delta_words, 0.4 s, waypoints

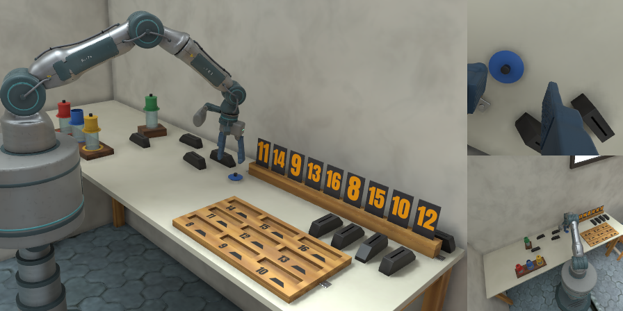R -21 658 1631, -14 99 4, -93 -14 33, 66. Base. Camera 740, 1 37 93, 100 -3 0

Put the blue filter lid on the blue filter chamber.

R right 27 down 31 near 8 cw 5 B500500500
